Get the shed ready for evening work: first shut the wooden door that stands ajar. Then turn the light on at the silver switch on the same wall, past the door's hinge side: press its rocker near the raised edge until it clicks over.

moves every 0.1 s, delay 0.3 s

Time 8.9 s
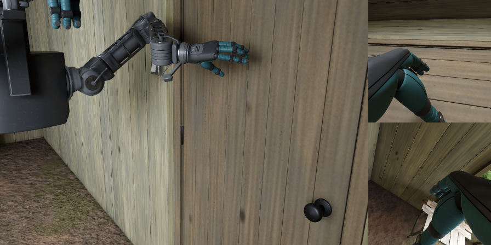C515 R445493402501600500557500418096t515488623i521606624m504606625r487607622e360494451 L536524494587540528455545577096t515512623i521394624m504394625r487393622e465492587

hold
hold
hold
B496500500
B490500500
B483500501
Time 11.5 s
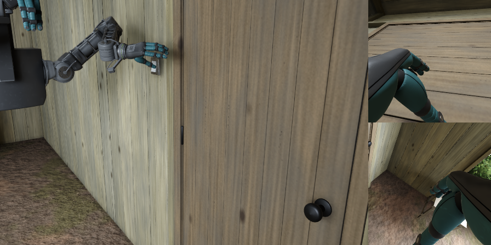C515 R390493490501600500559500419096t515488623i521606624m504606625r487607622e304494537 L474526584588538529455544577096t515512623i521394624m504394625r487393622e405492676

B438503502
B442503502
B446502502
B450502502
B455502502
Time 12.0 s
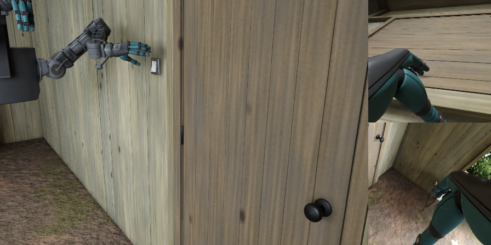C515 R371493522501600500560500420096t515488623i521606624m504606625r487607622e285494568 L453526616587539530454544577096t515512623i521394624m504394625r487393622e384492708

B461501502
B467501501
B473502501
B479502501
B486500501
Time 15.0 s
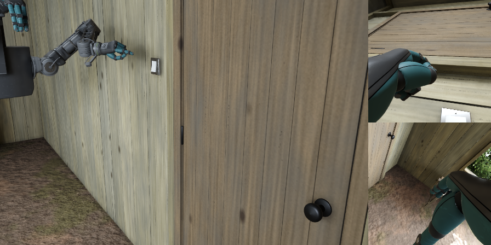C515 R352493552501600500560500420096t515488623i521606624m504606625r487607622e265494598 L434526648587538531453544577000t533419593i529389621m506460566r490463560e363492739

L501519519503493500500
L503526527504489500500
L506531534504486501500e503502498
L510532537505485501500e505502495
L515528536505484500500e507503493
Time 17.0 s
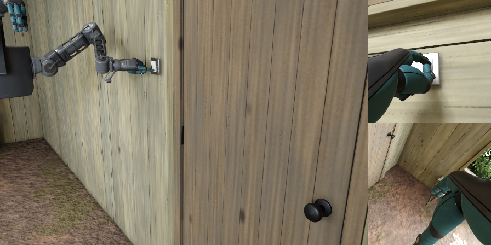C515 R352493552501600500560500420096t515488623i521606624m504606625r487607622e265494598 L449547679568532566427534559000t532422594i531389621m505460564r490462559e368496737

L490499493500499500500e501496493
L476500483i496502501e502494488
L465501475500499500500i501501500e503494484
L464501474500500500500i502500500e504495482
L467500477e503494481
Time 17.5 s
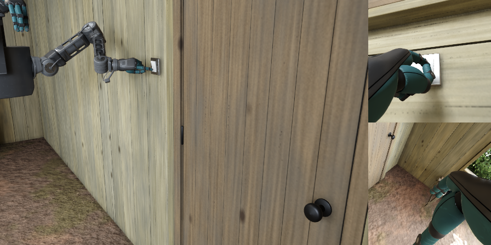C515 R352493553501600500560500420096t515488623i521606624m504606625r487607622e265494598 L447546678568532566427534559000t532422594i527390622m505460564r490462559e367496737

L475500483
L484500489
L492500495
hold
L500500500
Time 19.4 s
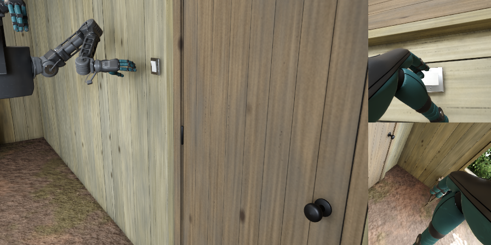C515 R352493552501600500560500420096t515488623i521606624m504606625r487607622e265494598 L429547665568532566427534559096t516509624i521394624m504400626r487398623e369493727

hold
hold
hold
hold
hold
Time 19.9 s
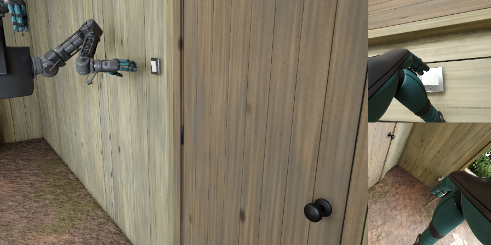C515 R352493552501600500560500420096t515488623i521606624m504606625r487607622e265494598 L429547665568532566427534559096t515512623i521394624m504394625r487393621e369493727

hold
hold
hold
hold
hold
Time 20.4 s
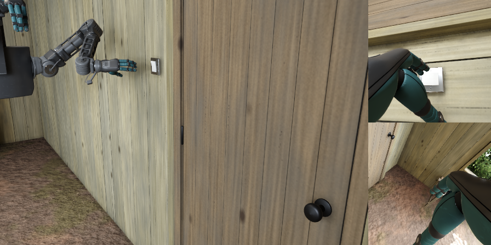C515 R352493552501600500560500420096t515488623i521606624m504606625r487607622e265494598 L429547665568532566427534559096t515512623i521394624m504394625r487393621e369493727

done
